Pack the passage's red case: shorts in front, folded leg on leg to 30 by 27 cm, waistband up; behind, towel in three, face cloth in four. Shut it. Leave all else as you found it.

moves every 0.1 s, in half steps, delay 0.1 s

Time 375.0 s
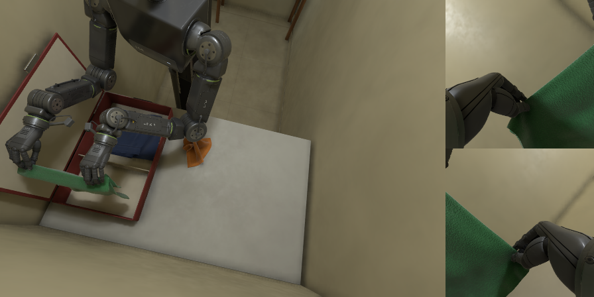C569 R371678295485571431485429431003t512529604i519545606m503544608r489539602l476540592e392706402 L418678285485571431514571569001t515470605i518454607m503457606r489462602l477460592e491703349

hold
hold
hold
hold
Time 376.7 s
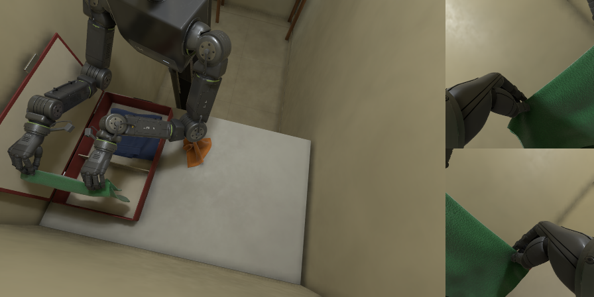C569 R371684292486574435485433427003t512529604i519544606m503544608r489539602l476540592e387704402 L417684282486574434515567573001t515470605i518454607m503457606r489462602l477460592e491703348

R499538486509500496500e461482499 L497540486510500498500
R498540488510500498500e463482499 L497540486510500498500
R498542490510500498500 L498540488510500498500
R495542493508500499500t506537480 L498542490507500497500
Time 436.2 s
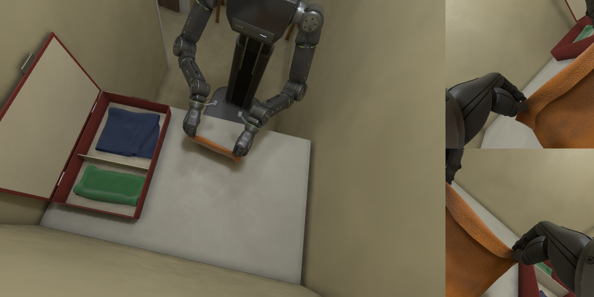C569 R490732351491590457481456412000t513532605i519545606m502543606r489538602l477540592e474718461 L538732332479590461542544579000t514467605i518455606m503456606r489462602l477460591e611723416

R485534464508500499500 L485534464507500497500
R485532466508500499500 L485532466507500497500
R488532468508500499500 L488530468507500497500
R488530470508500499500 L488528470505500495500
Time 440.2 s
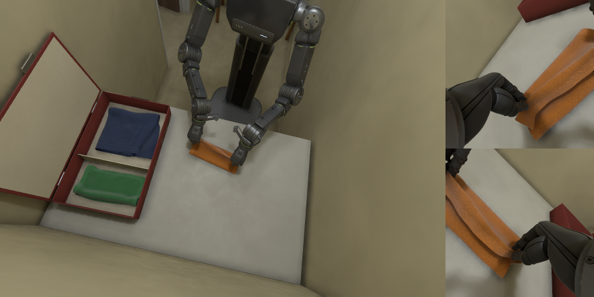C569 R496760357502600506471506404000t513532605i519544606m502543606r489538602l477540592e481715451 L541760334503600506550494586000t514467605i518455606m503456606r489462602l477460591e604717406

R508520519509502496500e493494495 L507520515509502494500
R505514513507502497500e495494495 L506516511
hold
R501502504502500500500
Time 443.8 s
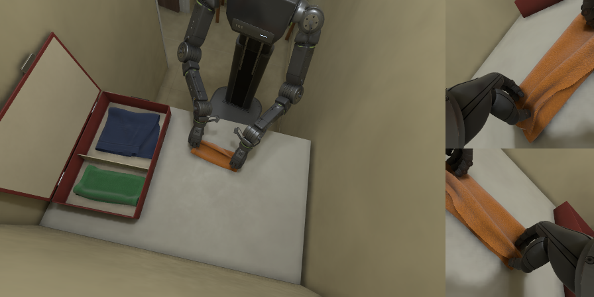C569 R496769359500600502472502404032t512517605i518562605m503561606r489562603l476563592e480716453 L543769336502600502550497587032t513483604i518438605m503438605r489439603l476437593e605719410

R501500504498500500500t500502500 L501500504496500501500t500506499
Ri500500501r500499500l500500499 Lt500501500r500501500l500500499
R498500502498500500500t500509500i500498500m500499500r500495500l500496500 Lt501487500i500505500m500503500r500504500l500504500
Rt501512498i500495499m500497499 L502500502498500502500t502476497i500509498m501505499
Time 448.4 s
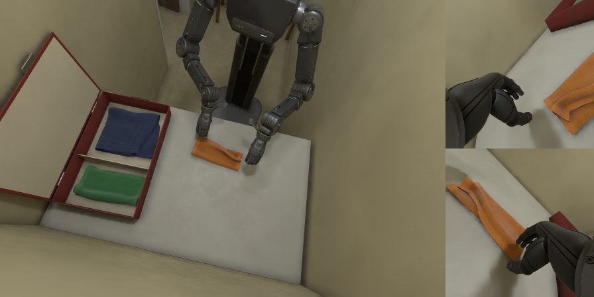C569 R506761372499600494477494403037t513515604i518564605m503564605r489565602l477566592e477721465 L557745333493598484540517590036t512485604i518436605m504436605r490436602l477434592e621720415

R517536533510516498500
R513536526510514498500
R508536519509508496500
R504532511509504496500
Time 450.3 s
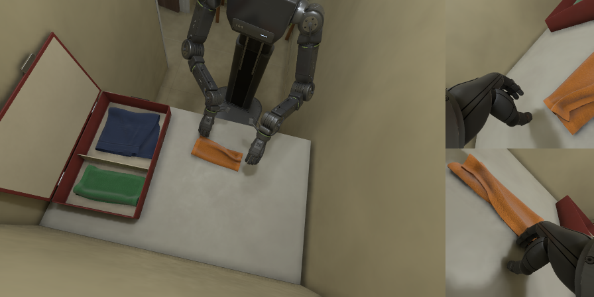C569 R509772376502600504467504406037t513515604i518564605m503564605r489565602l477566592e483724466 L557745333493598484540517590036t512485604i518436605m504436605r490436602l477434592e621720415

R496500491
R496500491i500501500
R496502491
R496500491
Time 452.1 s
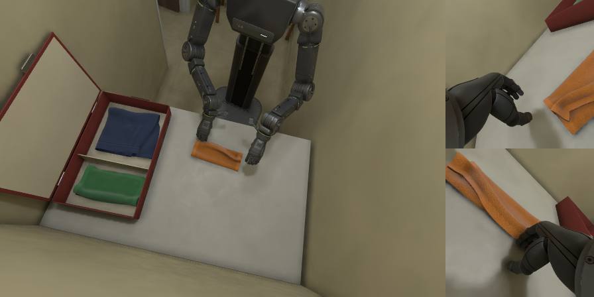C569 R506772370502600503467504406036t513514604i517564606m503564605r489565602l477566592e484722461 L557745334493598484540517590036t512485604i518436605m504436605r490436602l477434592e620720415

R502462510494488503500i501508500
R501452508493482503500t500497500i500503499r500503500
R501452506494478503500i500499500
R504456497496474501500
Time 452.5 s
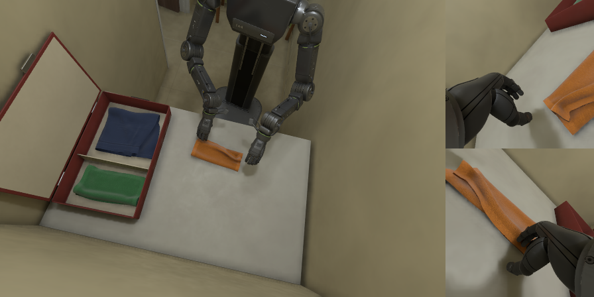C569 R507767370500600501472501404044t513512604i518570605m503568605r489567602l477570592e482722462 L557745333493598484540517590036t512485604i518436605m504436605r490436602l477434592e621720415

R504460491496470501500i500498500
R509464482498468500500
R510464476498466500500
R515468471498464498500
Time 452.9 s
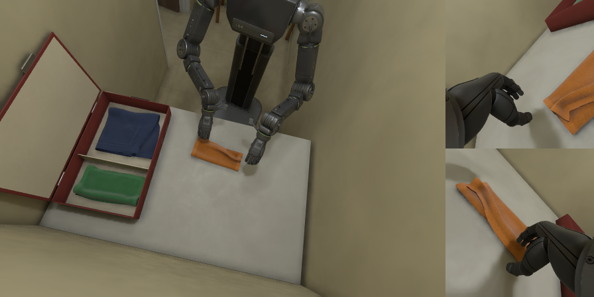C569 R507761369499600499488499401044t513511604i518567605m503568605r489568602l477570592e478720461 L557745333493598484540517590036t512485604i518436605m504436605r490436602l477434592e621720415

R516470466496462499500
R518476464496460499500
R516480464496460499500
R514484467498460498500
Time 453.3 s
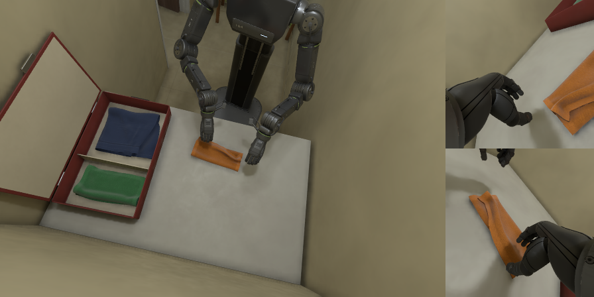C569 R509757364500600498506498400044t513511604i518567605m503568605r489568602l477570592e475716456 L557745333493598484540517590036t512485604i518436605m504436605r490436602l477434592e621720415

R513488471498460500500
R513490473500460500500
R512492475500462500500
R512494477500462498500
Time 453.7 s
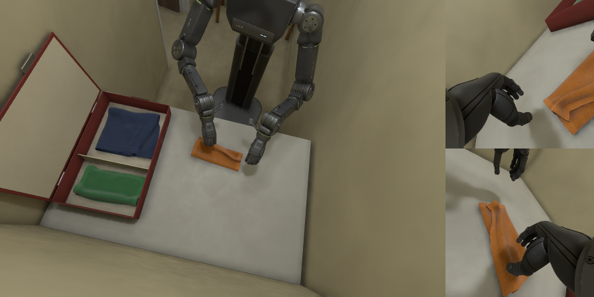C569 R512754358500600497531497405044t513511604i518567605m503568605r489568602l477570592e474711450 L557745333493598484540517590036t512485604i518436605m504436605r490436602l477434592e621720415

R510494478500464498500
R510494478498466498500
R508494480498468500500
R507496484500470500500
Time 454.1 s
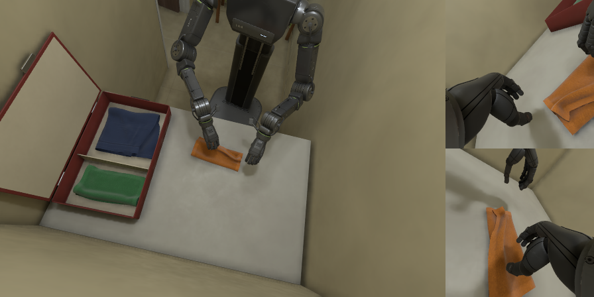C569 R514754354501600497548497412044t513511604i518567605m503568605r489568602l477570592e475707444 L557745333493598484540517590036t512485604i518436605m504436605r490436602l477434592e621720415

R507496484500472500500
R508498486500474500500
R506498489500478500500
hold
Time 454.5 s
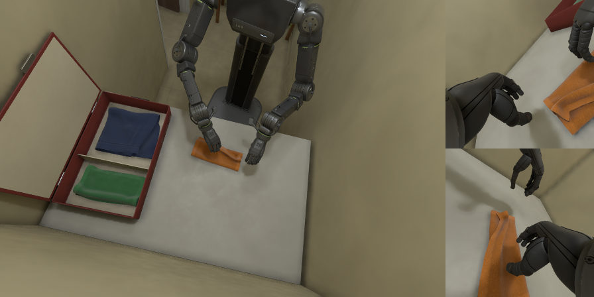C569 R515753351502600498563497423044t513511604i518567605m503568605r489568602l477570592e477704440 L557745333493598484540517590036t512485604i518436605m504436605r490436602l477434592e621720415

R502496498500492500500
hold
R500498502
hold
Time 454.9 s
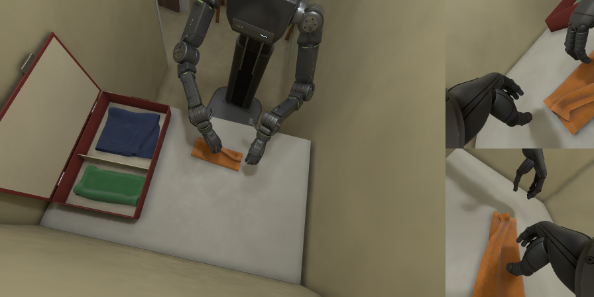C569 R516753350502600498568497427044t513511604i518567605m503568605r489568602l477570592e478702438 L557745333493598484540517590036t512485604i518436605m504436605r490436602l477434592e621720415

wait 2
R501500504
R501498506 B501499501
R501498508 B503498502
R500498510500502500500 B503497503
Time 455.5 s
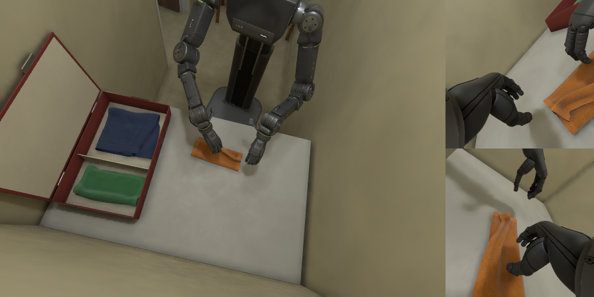C569 R516753350502600498569497427044t513511604i518567605m503568605r489568602l477570592e478702437 L557745333493598484540518590036t512485604i518436605m504436605r490436602l477434592e621720415

R500500510 B504497503
R502498512 B504497503
R505498513500502500500 B505496504
R505498515 B506496505
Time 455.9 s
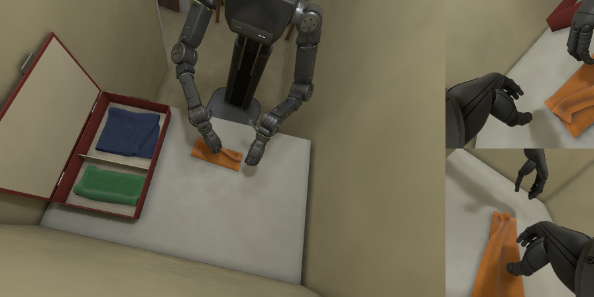C569 R515753349502600498569497427044t513511604i518567605m503568605r489568602l477570592e476703437 L556745332493598484539517590036t512485604i518436605m504436605r490436602l477434592e619720414

R505498517500504500500 B507495505
R505500517 B507495505
R506500519 B507494506
R506498521500504500500 B508493507
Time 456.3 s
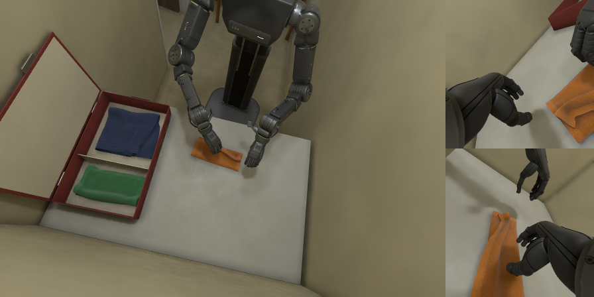C569 R516753349502600498568497427044t513511604i518567605m503568605r489568602l477570592e473704436 L556745330494598484538517591036t512485604i518436605m504436605r490436602l477434592e618720414

R506498523 B509493507
R507498525500504498500e486506513 B509493507
R509500525500504498500 B510493508
R509498527500504500500 B510492508
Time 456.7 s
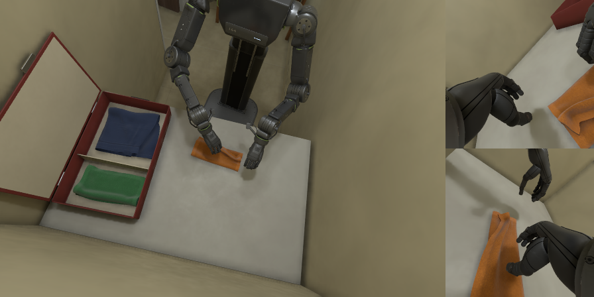C569 R515753349502600498569497427044t513511604i518567605m503568605r489568602l477570592e468706434 L555745328494598484536517592036t512485604i518436605m504436605r490436602l477434592e615720412

R510498529500504500500 B511491509
R510498529500504500500 B511491509
R510498531500506500500 B512491509
R510500531 B512491509
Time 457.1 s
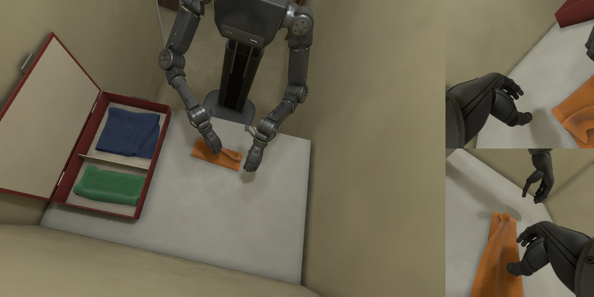C569 R516753349502600498569497427044t513511604i518567605m503568605r489568602l477570592e462707431 L554745325494598484533517593036t512485604i518436605m504436605r490436602l477434592e612720411

R512498530500506500500 B513490510
R512500532 B513490511
R510500533500506500500 B513490511
R510498533 B513490510
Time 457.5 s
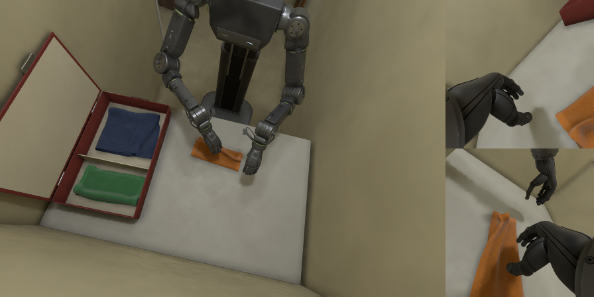C569 R516753349502600498569497427044t513511604i518567605m503568605r489568602l477570592e457709428 L553745321495598483530517594036t512485604i518436605m504436605r490436602l477434592e608720409

R513498534500506500500 B513490510
R513498534500506500500 B514489511
R513498534500506500500 B514489511
R511500535500506500500 B514489511
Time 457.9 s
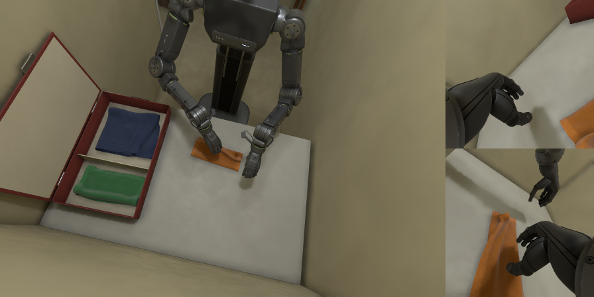C569 R516753349502600498569497427044t513511604i518567605m503568605r489568602l477570592e451711424 L552745317495598483527517595036t512485604i518436605m504436605r490436602l477434592e604720407

R511500535500506500500 B514490511
R513498536500506500500 B514490511
R515498534 B514489511
R513498534500506500500 B514489511
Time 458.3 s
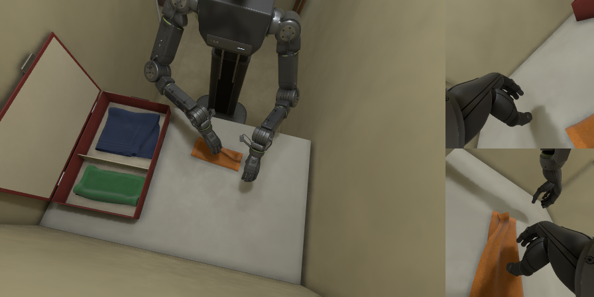C569 R515753349502600498568497427044t513511604i518567605m503568605r489568602l477570592e447714420 L551745313496598483525517595036t512485604i518436605m504436605r490436602l477434592e601720404

R511500535 B513489511
R511500535500506498500 B513490511
R513498534500506500500 B513490511
R512498532500506500500 B513490510
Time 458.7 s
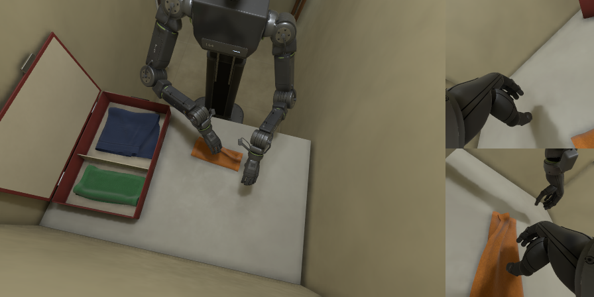C569 R516753349502600498569497427044t513511604i518567605m503568605r489568602l477570592e442716416 L551745309497598483521517596036t512485604i518436605m504436605r490436602l477434592e597720402

R512498530500506500500 B513490510
R512500532 B513490510
R510500531500504500500 B512491510
R510500531500504500500 B512491509
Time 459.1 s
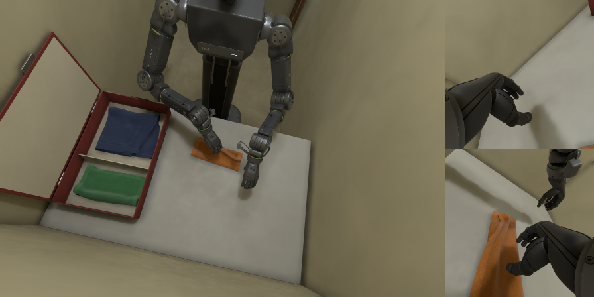C569 R516753349502600498569497427044t513511604i518567605m503568605r489568602l477570592e439718411 L550745305497598483518517597036t512485604i518436605m504436605r490436602l477434592e594720399

R510498531500506500500 B512491509
R511498528 B511491509
R509498527500504500500 B510492509
R509498527500504500500 B510493508
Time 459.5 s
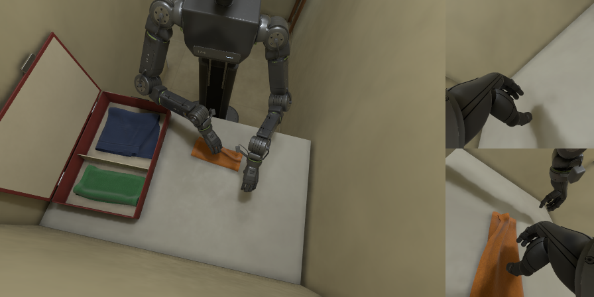C569 R516753349502600498569497427044t513511604i518567605m503568605r489568602l477570592e436720408 L550745301498598483515517597036t512485604i518436605m504436605r490436602l477434592e591720397

R509498525500504500500 B509493507
R508500523500504500500 B509493507
R506500521500504500500 B508493507
R506498521 B508494506
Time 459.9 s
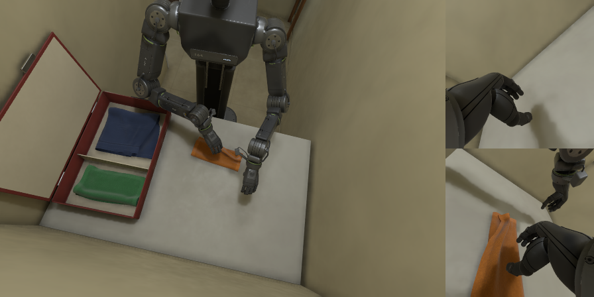C569 R516753349502600498569497427044t513511604i518567605m503568605r489568602l477570592e435721405 L550745299498598483513517598036t512485604i518436605m504436605r490436602l477434592e588720395

R506498519500504500500 B507495505
R506498519 B507495505
R505500515 B506495505
R505500513500502500500 B505496504
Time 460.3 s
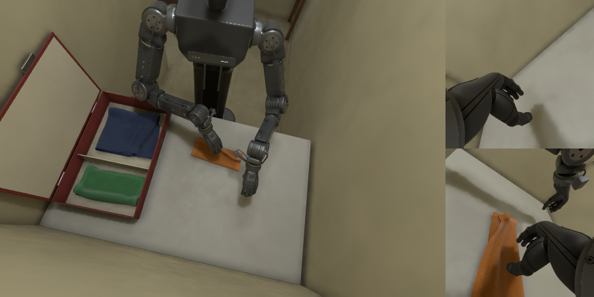C569 R516753349502600498569497427044t513511604i518567605m503568605r489568602l477570592e433722402 L550745297498598483512517598036t512485604i518436605m504436605r490436602l477434592e586720393

R502500512 B504497503
R502498512500502500500 B503497503
R502498510 B503498503
R501498508 B502498502
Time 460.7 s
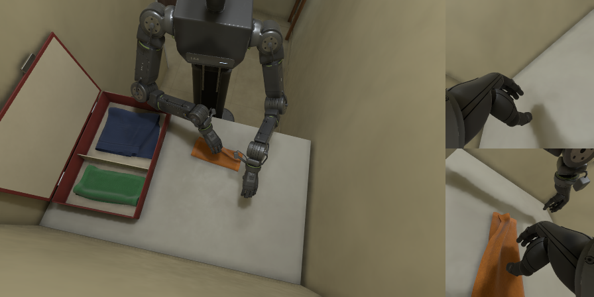C569 R516753349502600498569497427044t513511604i518567605m503568605r489568602l477570592e433723401 L550745295498598483511517598036t512485604i518436605m504436605r490436602l477434592e585720392

R501500506 B502499501
hold
hold
hold
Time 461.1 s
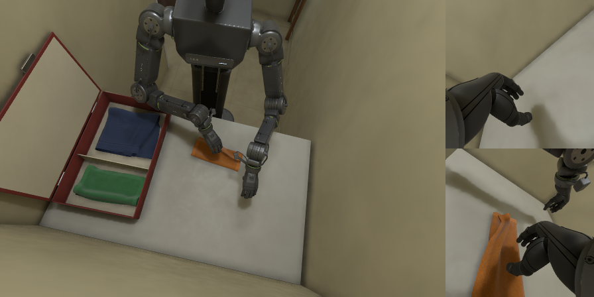C569 R516753349502600498569497427044t513511604i518567605m503568605r489568602l477570592e433723400 L550745295498598483510517598036t512485604i518436605m504436605r490436602l477434592e585720392

hold
hold
hold
R500500500500496500500
R504500497500490500500
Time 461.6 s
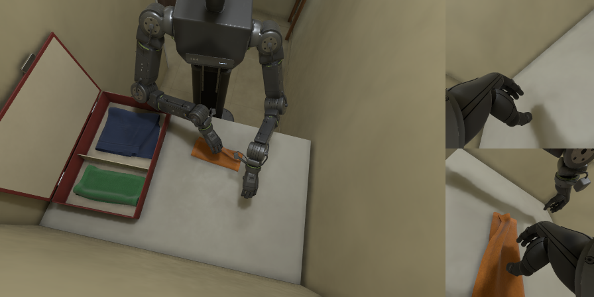C569 R516753349502600498569497427044t513511604i518567605m503568605r489568602l477570592e433723400 L550745295498598483510517598036t512485604i518436605m504436605r490436602l477434592e585720392

R505502495500484500500
R505504495500480500500
R505506493500478502500
R507510495500476502500
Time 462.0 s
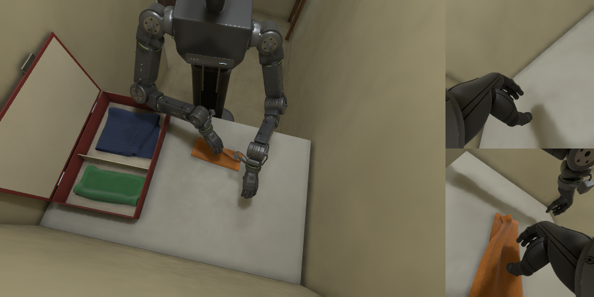C569 R517754349502600498574497432044t513511604i518567605m503568605r489568602l477570592e432722398 L550745295498598483510517598036t512485604i518436605m504436605r490436602l477434592e585720392

R507514493500474502500
R509518492502472502500
R507522493502472502500
R507524495502472500500
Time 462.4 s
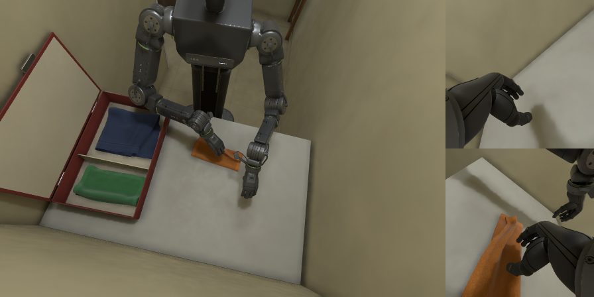C569 R518756347501600499583499444044t513511604i518567605m503568605r489568602l477570592e432720394 L550745295498598483510517598036t512485604i518436605m504436605r490436602l477434592e585720392

R507526495500474500500
R507528497500474500500
R507532497500476500500
R506534497500478500500
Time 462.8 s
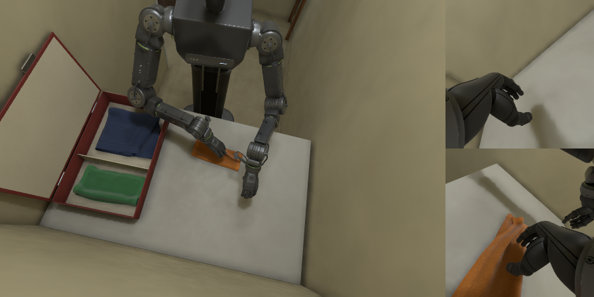C569 R520760346500600500590499457044t513511604i518567605m503568605r489568602l477570592e432718390 L550745295498598483510517598036t512485604i518436605m504436605r490436602l477434592e585720392

R504538499500480500500
R504538499500482500500
R502528500
hold
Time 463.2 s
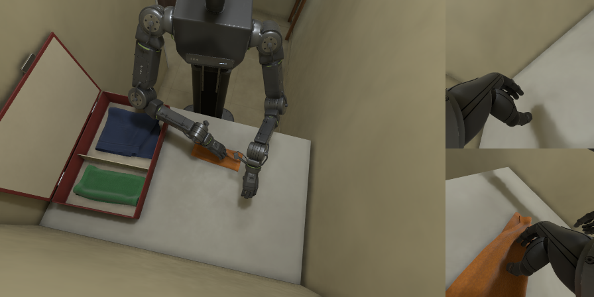C569 R521767345500600500595500468044t513511604i518567605m503568605r489568602l477570592e434717388 L550745295498598483510517598036t512485604i518436605m504436605r490436602l477434592e585720392

hold
hold
R498500502
hold
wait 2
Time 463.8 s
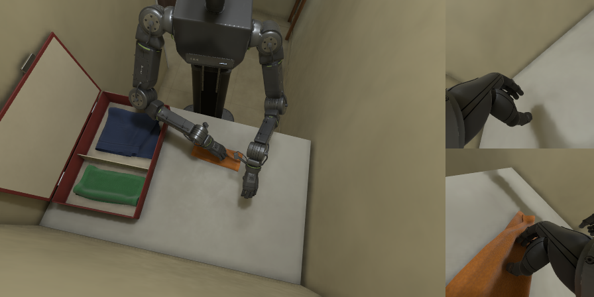C569 R521769345500600500596500470044t513511604i518567605m503568605r489568602l477570592e434717388 L550745295498598483510517598036t512485604i518436605m504436605r490436602l477434592e585720392

R498504502
R500510502
R500514502
R500516502
R498514502
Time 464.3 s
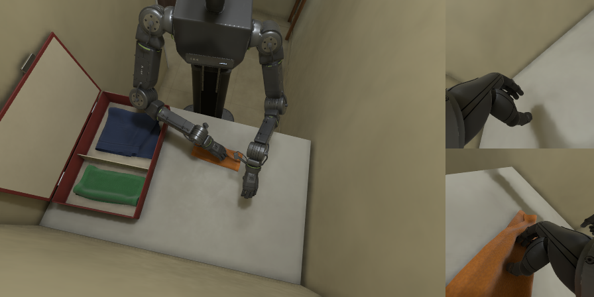C569 R521770345500600500596500470044t513511604i518567605m503568605r489568602l477570592e435717388 L550745295498598483510517598036t512485604i518436605m504436605r490436602l477434592e585720392

hold
R498506502i499501500
hold
R498504500
hold
Rm500501501
Rt499500500
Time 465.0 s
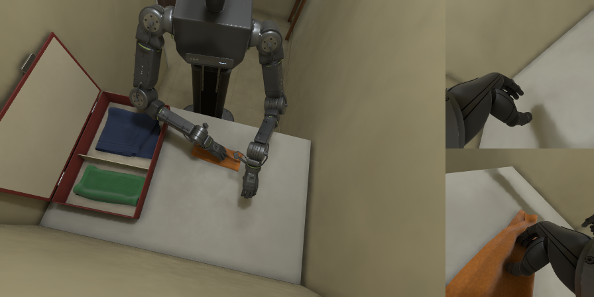C569 R521771345500600500596500471044t513511604i517567605m503567605r489568602l477570592e435717388 L550745295498598483510517598036t512485604i518436605m504436605r490436602l477434592e585720392

hold
Ri500501501
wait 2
Rt500505500i500495500m500495500r500495500l500494500
R498504502
Ri500494499m500495500r500495500l500495500
Rt500505500i500494500m500495500r500495500l500495500
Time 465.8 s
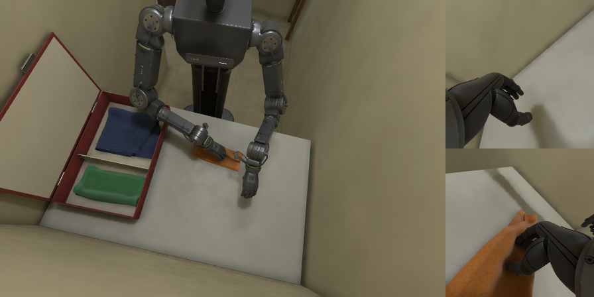C569 R521771345501600500596499471038t513513604i518565606m503564605r489564602l477565592e435717388 L550745295498598483510517598036t512485604i518436605m504436605r490436602l477434592e585720392

Ri500494500m500495500r500495500l500495500
Rt500504500i500495500m500495500r500495500l500495500
Rt500505500i500493500m500495500r500495500l500495500
Rt500505500i500493500m500495500r500495500l500495500
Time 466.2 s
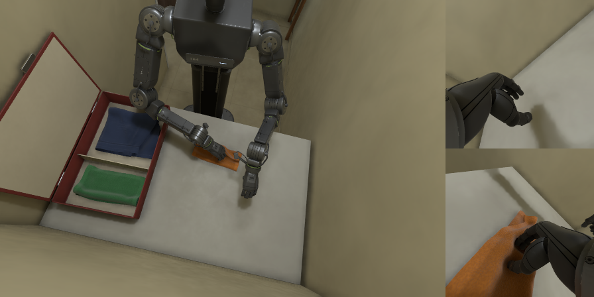C569 R521771345501600500596499470031t513516605i518560606m503559605r489558602l476559592e435717388 L550745295498598483510517598036t512485604i518436605m504436605r490436602l477434592e585720392

R498506500t500505500i500493500m500495500r500495500l501495500
Rt500506500i500492499m500495500r500495500l501495500
Rt500506500i500492499m500495500r500495500l500495500
R496504503t500507499i500493499m500495500r500495500l500495500
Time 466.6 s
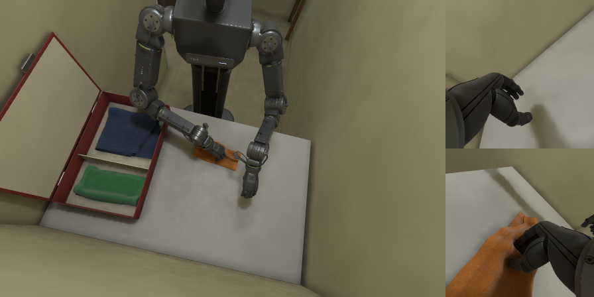C569 R521771345501600500596499470022t513519605i518554606m503554605r489553602l477553592e435717388 L550745295498598483510517598036t512485604i518436605m504436605r490436602l477434592e585720392

Rt500507499i500494499m500495500r500495500l500495500
Rt500507499i500494499m500495500r500495500l500495500
R498506502t500506500i500494500m500495500r500495500l500495500
Rt500506500i500494500m500494500r500494500l500495500
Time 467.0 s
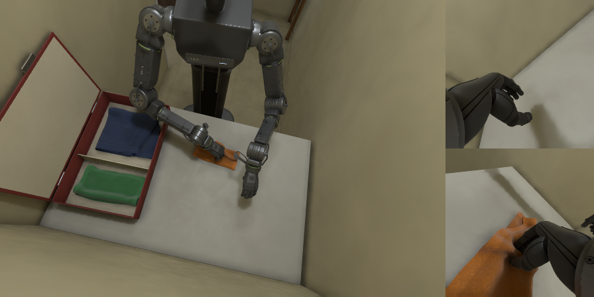C569 R521771345500600500596500470012t512523605i518548606m503548606r489546602l477546592e435717388 L550745295498598483510517598036t512485604i518436605m504436605r490436602l477434592e585720392

Rt500507500i500493499m500494500r500494500l500495500
R496506503t500503499i500492498m500493499r500494500l500496500
R496504503t501513497m501496498
Rt503527490i498486494m501492495
